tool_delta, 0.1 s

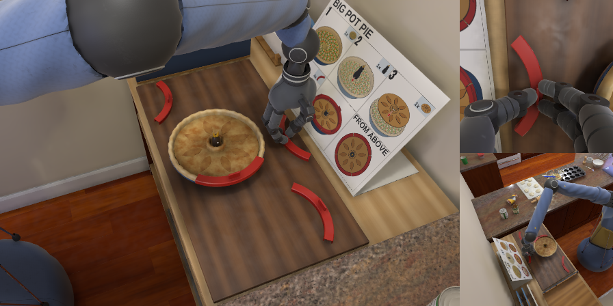R 147 770 688, 0 100 0, -95 0 -32, 0, tips 0 -10 176, 15 12 178, -15 13 178. Base. Camera 819, 0 78 63, 100 0 0

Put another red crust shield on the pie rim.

R500505482500500500499t500507497i500494498m500494498 B500500500
